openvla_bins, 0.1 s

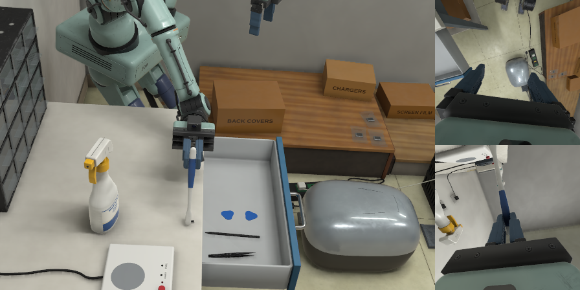R -55 34 1231, 1 57 -82, 100 6 5, 14. L 129 -357 1674, -8 77 64, 44 -55 71, 94. Camera 1763, 8 -77 -64

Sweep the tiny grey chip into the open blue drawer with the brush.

134 128 128 128 128 128 1 128 128 128 128 128 128 255
